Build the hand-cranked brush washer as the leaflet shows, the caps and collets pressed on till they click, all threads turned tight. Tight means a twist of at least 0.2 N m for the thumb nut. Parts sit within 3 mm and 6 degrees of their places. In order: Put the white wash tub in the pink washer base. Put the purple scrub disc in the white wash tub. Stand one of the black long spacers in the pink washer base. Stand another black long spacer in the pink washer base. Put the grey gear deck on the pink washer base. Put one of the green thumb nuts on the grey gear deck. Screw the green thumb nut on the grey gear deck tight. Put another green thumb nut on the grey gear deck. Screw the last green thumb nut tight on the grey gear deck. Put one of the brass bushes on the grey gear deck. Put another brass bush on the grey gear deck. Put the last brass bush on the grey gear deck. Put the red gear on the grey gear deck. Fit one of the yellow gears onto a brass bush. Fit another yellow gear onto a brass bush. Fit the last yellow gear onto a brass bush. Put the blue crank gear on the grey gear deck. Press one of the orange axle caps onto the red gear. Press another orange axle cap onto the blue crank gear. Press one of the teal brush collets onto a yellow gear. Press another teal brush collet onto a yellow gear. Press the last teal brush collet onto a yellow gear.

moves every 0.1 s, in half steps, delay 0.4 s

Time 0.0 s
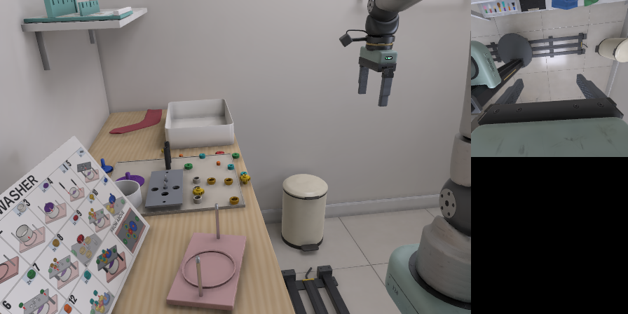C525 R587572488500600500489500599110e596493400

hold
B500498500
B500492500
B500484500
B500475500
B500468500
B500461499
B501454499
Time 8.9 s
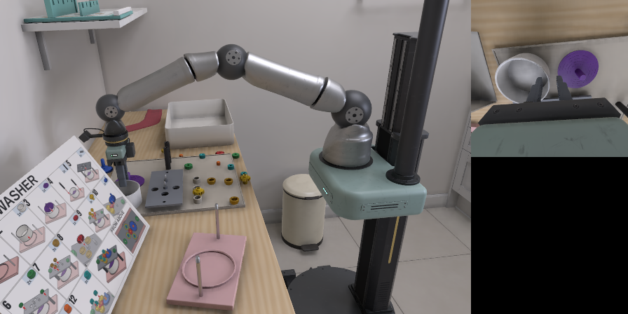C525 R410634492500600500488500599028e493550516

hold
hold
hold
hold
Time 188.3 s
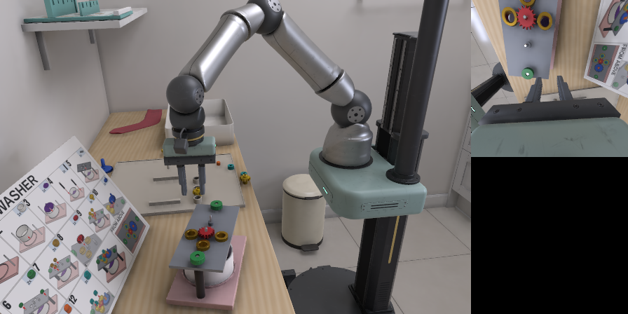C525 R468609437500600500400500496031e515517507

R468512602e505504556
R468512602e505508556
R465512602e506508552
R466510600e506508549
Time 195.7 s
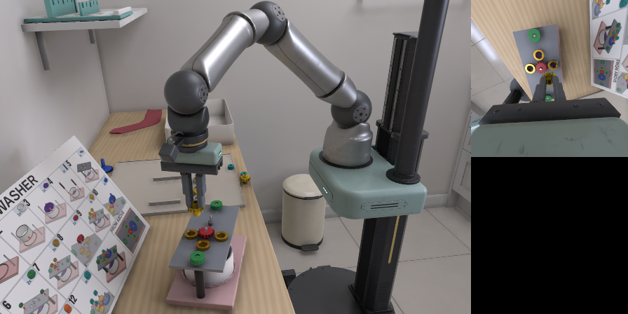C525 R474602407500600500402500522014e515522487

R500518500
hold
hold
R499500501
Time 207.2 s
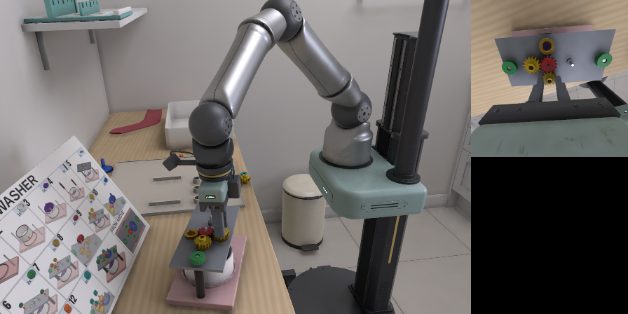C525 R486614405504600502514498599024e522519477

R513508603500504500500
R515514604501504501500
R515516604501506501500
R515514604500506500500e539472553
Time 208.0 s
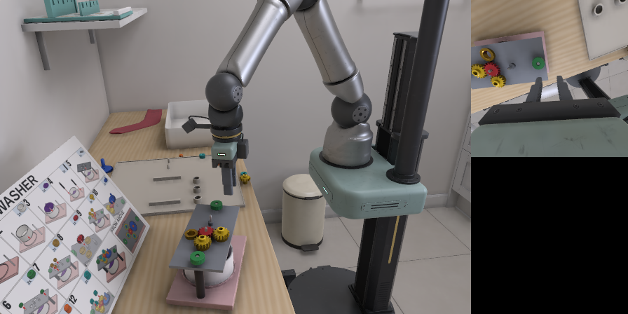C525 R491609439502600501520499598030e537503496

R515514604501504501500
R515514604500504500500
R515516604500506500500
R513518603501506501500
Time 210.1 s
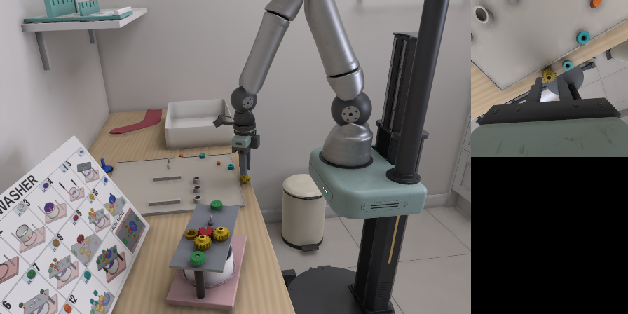C525 R501635508500600500532500595030e545498519

hold
R500500500500500500470
hold
hold
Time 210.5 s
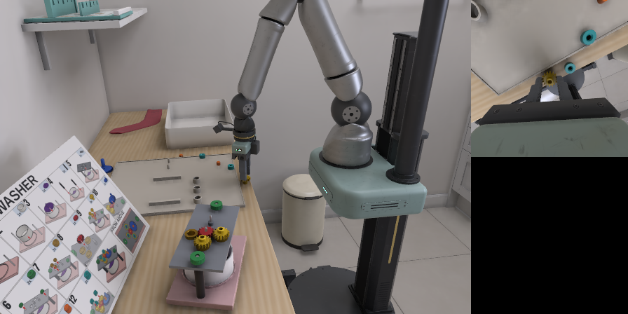C525 R501639507500600500531500595030e541499519

hold
hold
hold
R500474500
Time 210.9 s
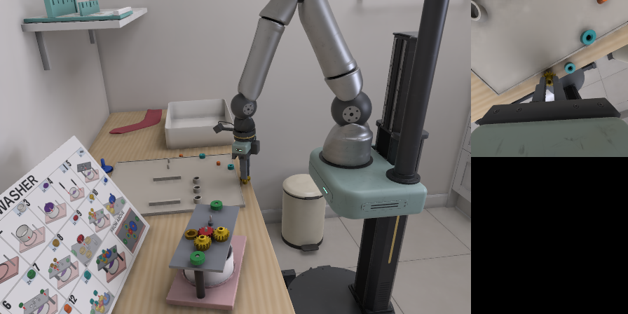C525 R501639507500600500531500595014e541499519

R499446499
R495428487
R491424472500498500500
R484436444
R478452419500498500500
R472466408499496499500
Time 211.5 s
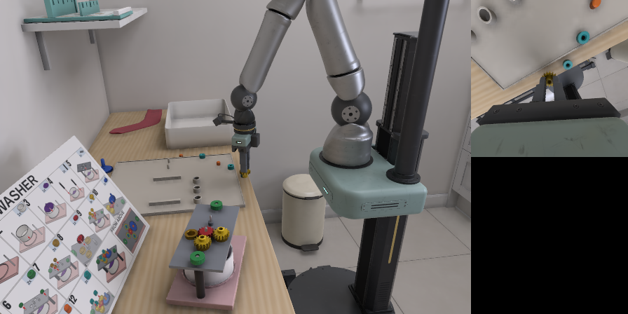C525 R501631507500600500532500595014e547497519

R471472405
R470476403500498500500e467510488
R471476402
R471476405500498500500
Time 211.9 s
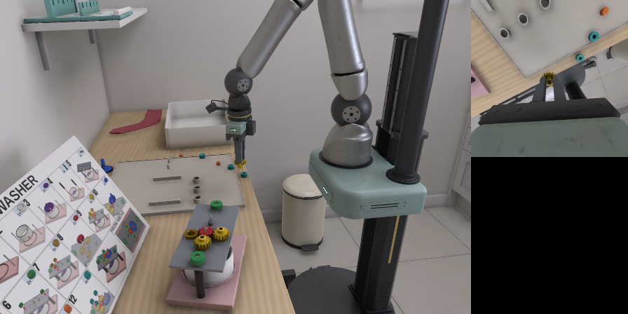C525 R497617493500600500530500595014e557493513

R471474402
R471474402499498501500
R471476405499496501500
R471476405
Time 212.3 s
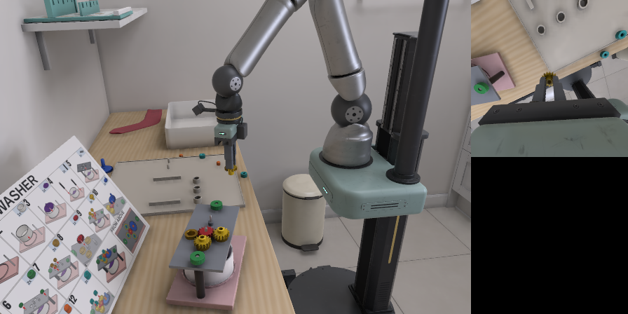C525 R490612471500600501528499596014e550496510

R470476403499498499500
R473476403
R471476405499498501500
R471476402e457540452
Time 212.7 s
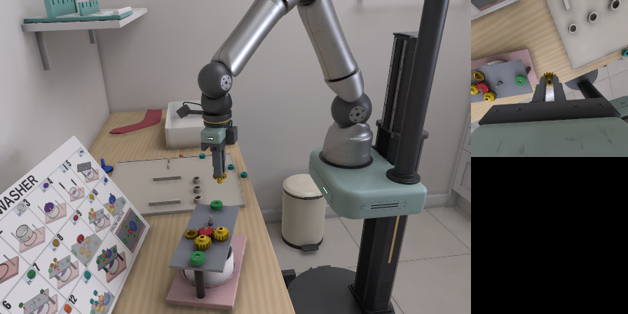C525 R483606450500600501526500596014e541500504

R470480403500498500500
R471490405500496500500
R476506414
R484532447
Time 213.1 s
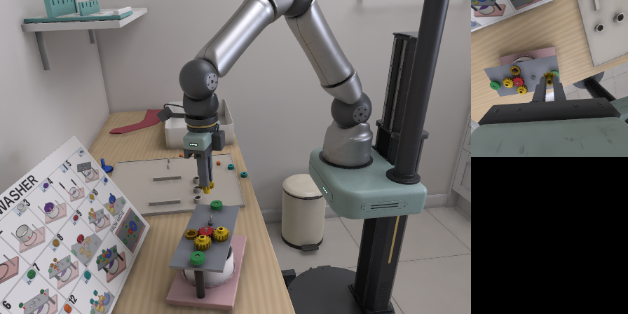C525 R477600428500600500525500597014e531506494

R494552480
R500546497
R500532500
R499518501
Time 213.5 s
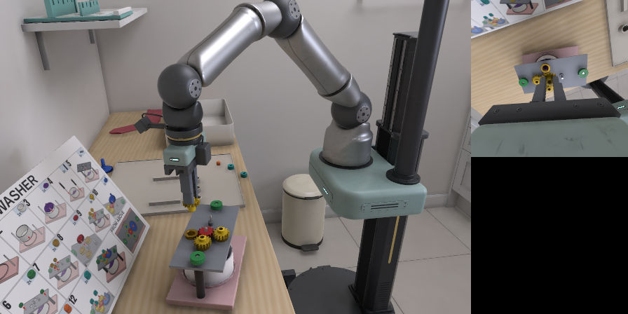C525 R471600408500600501523499597014e522518481

hold
hold
hold
R500502500
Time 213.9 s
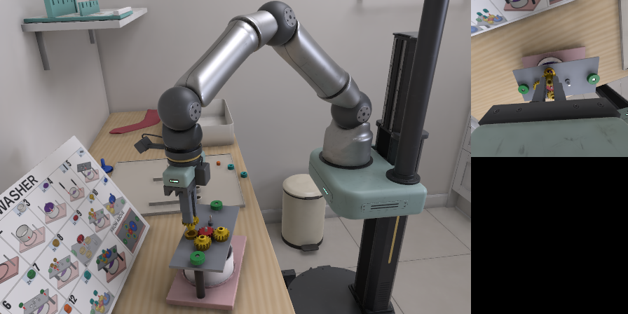C525 R470609407500600500523500597014e519521478

R500506500
R499508499500502500500
R499510499
R501510499
R500512500
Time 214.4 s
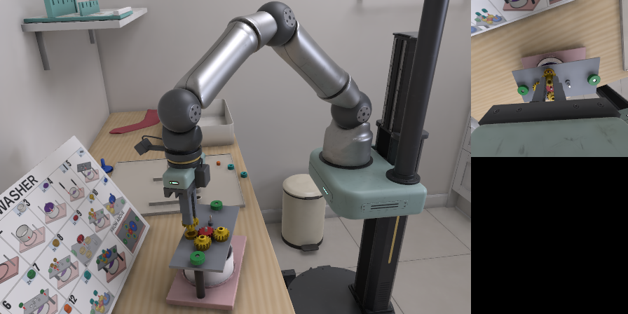C525 R470610407500600500523500597014e519522478

R500512500
R500512500
R501510501
R500510500
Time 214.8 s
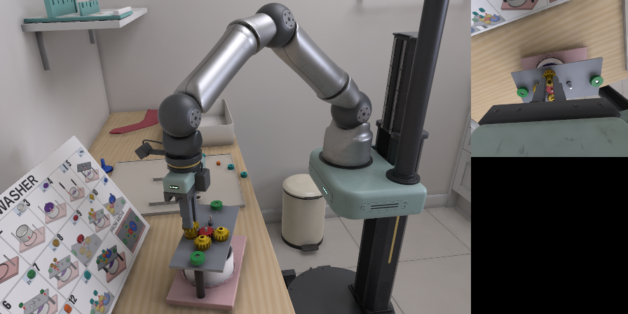C525 R470612407500600500524500597014e519522477

R500508500
hold
hold
R500500500500500500510
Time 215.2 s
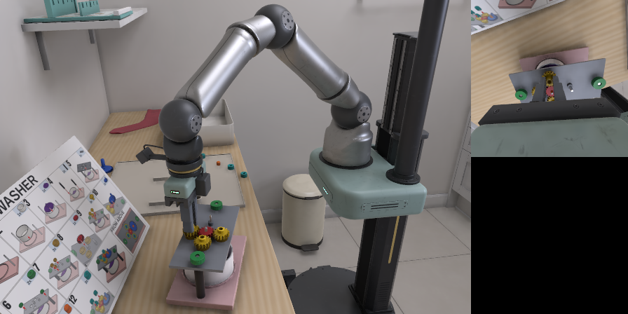C525 R470614407500600500524500597014e518523477

hold
hold
hold
hold
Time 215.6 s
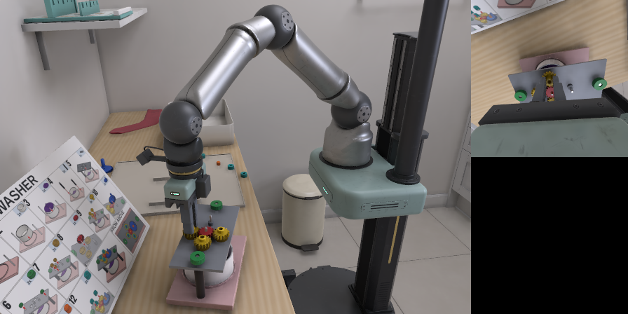C525 R470615407500600500524500597014e518523477

hold
R500472500
R495448506499498501503
R477456533497494506500e505476535
R455480565497490509500
R445498582497488509500
R443510587496488510500
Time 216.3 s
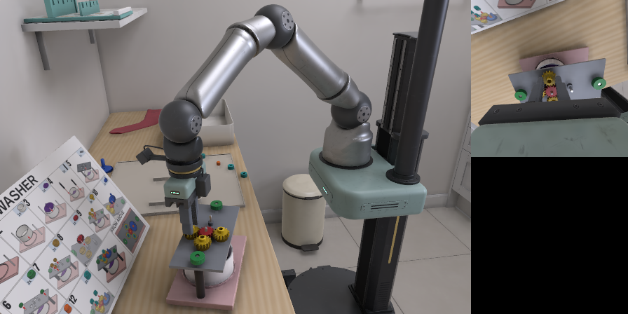C525 R470613407500600500524500597024e519523477

R439516588496488510500
R439518588497488509500
R441518587499488510500
R442518588498488511500e488500554
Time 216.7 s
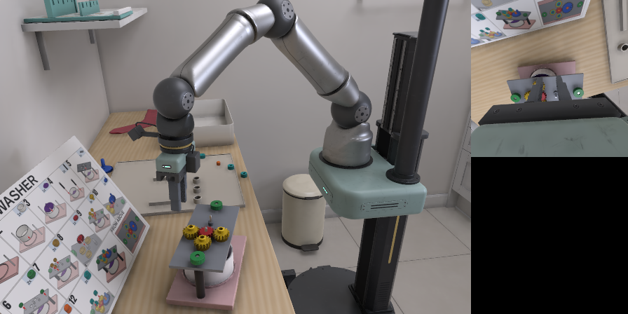C525 R462607419494600498517503598027e519518487

R442516588498488511500
R441518590499488510500
R441518587499488510500
R441518587499488510500
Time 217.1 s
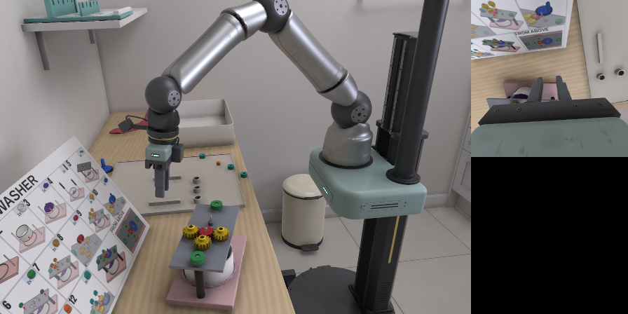C525 R449611439487599495508506600027e518516498

R441516590498488511500
R441516590498488511500
R441518587500488511500e482526557
R441518587500488511500
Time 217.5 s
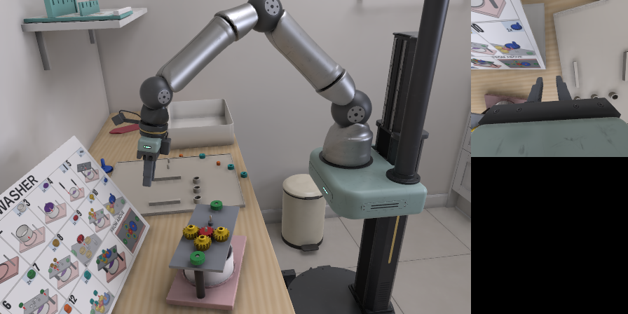C525 R436615459480598492497508600027e515517510

R441516590500490511500
R442516588500490511500
R441518587500488511500
R439518588499488513500
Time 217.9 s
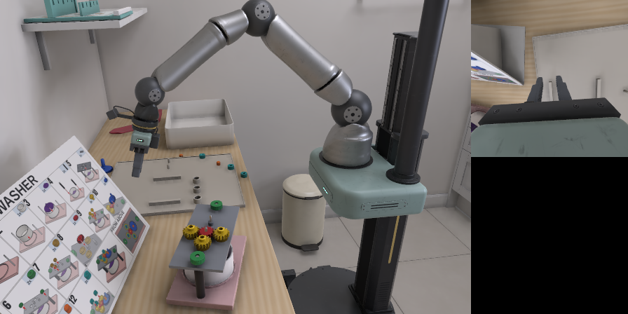C525 R423618479473596489487508599027e511522522

R439516588499490513500
R441516590500490511500
R441518587500490511500
R441518587502490513500
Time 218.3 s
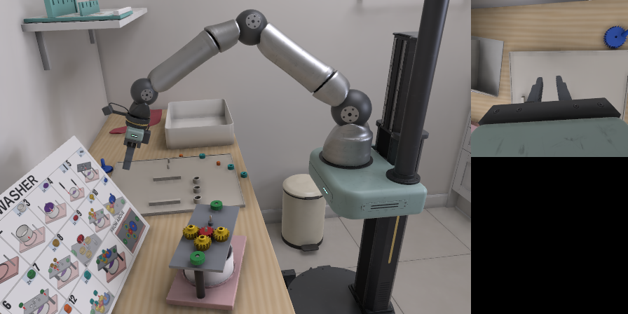C525 R410622499466593486478507597027e507530534

R442516585502488513500
R445518582500490511500
R450518571500494508500
R458518554502496507500
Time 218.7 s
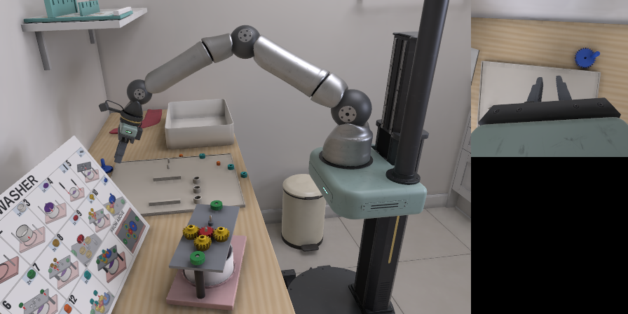C525 R396626519460590483469504595027e503542545

R469518534
R479516519
R489508509
hold
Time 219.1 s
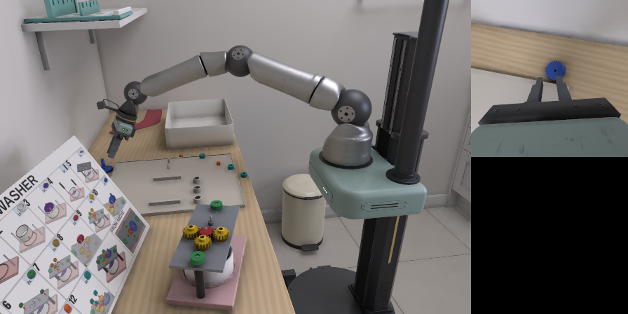C525 R384630538454587480462501593027e499558551

hold
hold
R493512496
R487524493
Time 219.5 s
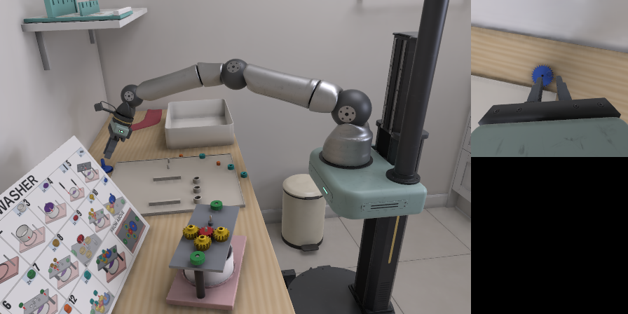C525 R380633543453586480461500592027e496566550

R486530492
R487522496499500501500
R493514496
hold
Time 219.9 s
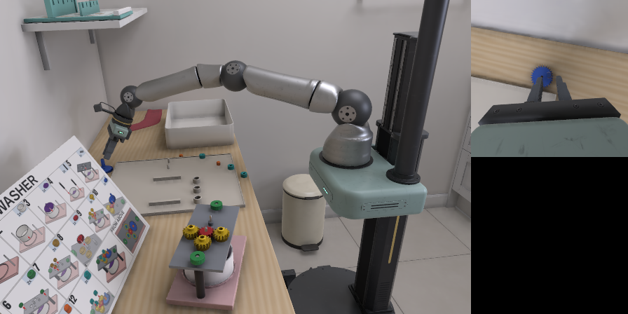C525 R378635542453586480461500592027e495567549

hold
R500500500500500500473
hold
hold
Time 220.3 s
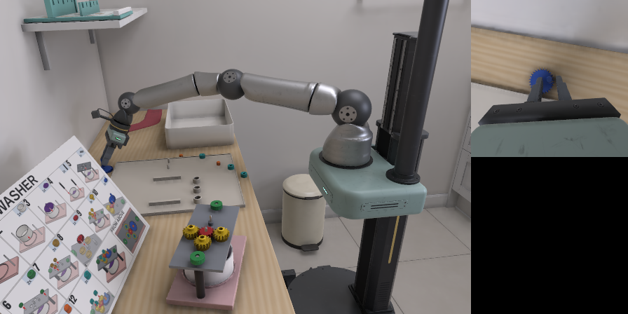C525 R376639541452586480461500592027e493573546

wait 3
R500472500
R500442497
R511424488500504500500e513444509
R523422472500506500500e525420518
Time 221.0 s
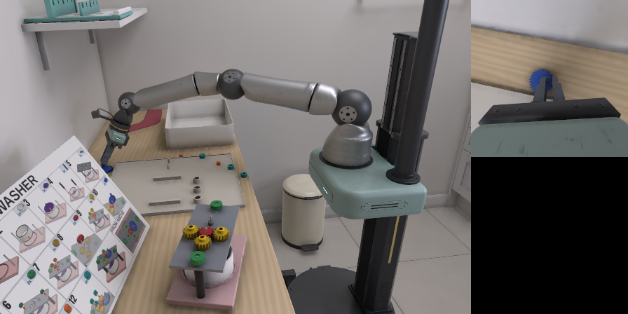C525 R376639541452586480461500592011e493573546

R544434450500508500500e537400519
R561458431500508497500e544392506
R568472424500508497500e543398489
R570478423500508497500e542408476
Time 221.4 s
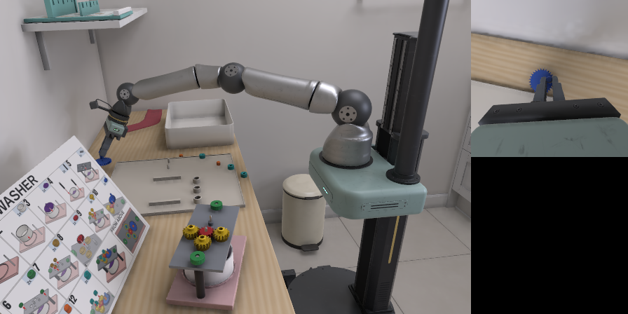C525 R377629540452586480462500593011e495566547

R572482420500508497500e540414466
R572482420499508499500e540420458
R571480421500506500500e538428451
R571480421501508499500e539434444
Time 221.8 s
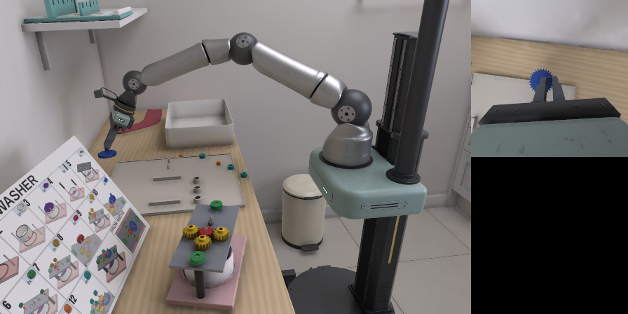C525 R389618526451586484469500595011e504543548

R571480421500508497500e540438439
R571480421500508497500e540444436
R570480423500508500500
R568480421500508500500
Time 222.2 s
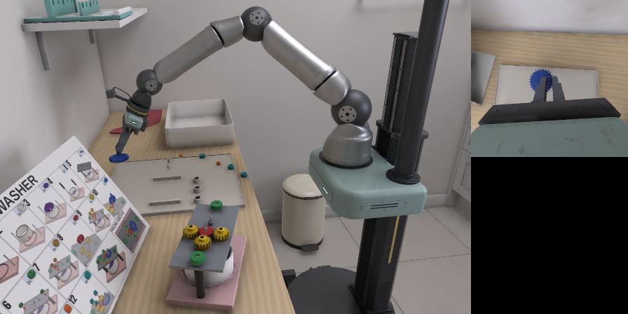C525 R405613509450586487474500597011e513525538

R568480421501508499500
R570480420501508499500
R571480421500508500500
R570480423500508500500
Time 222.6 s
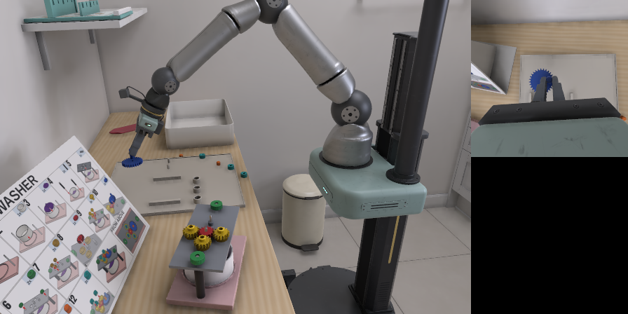C525 R420609491450586490481500598011e522512524

R570480423500508500500
R570480420500508500500
R571480421500508500500e536486471
R570480420500508500500
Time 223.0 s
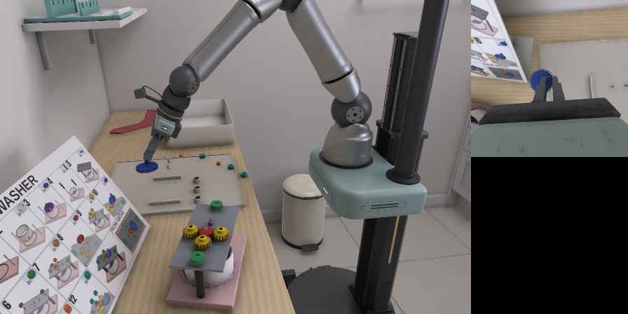C525 R436604473450586493487500599011e533503510

R568480421500508500500
R571480421500508500500
R570480423500508500500
R568484421500508500500
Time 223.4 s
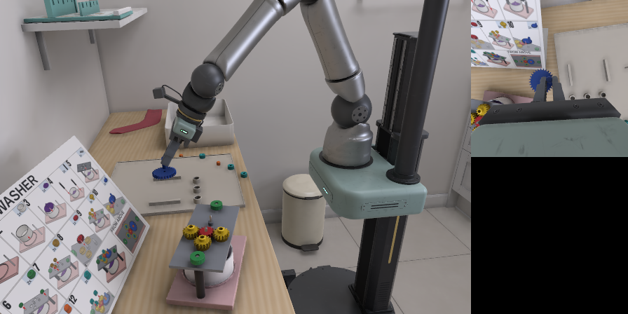C525 R452600455449586496493500600011e543499501

R568494421500508500500
R564508429500508500500
R541532453
R516552480500502500500
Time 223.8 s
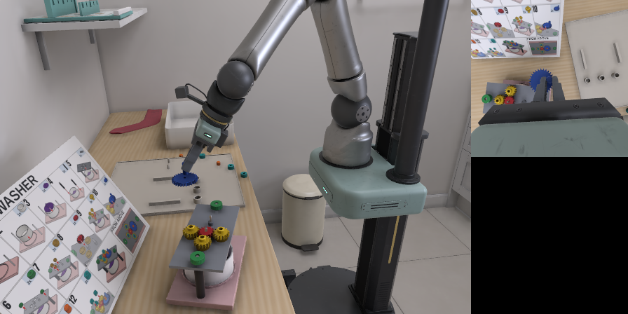C525 R467595437448586500500500600011e550497494

R504552496
R500536500
R499516501
hold
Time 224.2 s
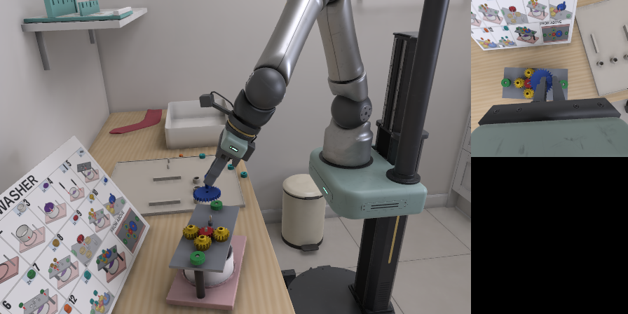C525 R480597422448585503505500600011e550499487

hold
R500502500
R501504499
R501506499
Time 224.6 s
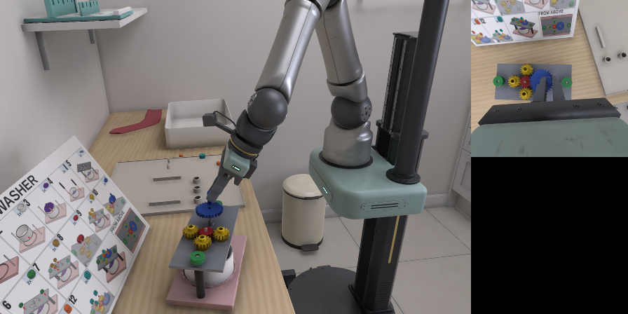C525 R480605422448585503506500600011e547501483

R501510499
R500512500
R500510500
R500510500
R500510500
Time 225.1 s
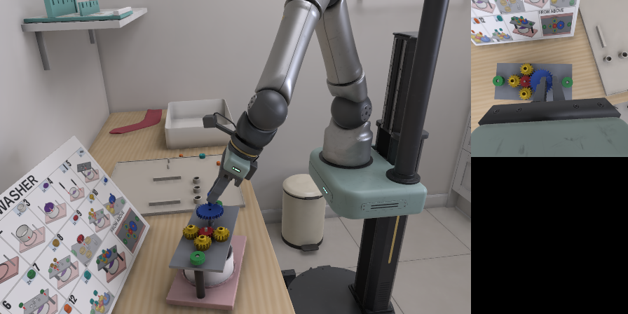C525 R480606422448586503506500600011e547501483

R500510500
R500510500
R500512500
R500510500
